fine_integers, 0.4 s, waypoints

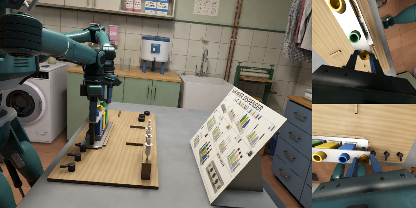R 409 -128 130, 1 -1 -100, 30 -95 1, 36. L 412 116 131, 0 1 -100, -78 63 1, 36. Base. Camera 590 -981 426, 5 96 -26, 99 -2 10
40922,-12765,12965,30962,4711,95,3550,41226,11579,13065,-13569,28266,162,3551,0,0,0

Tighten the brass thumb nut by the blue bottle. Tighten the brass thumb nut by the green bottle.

40904,-12774,12991,25483,18271,130,3550,41128,11541,13048,-24935,19085,205,3551,0,14,0
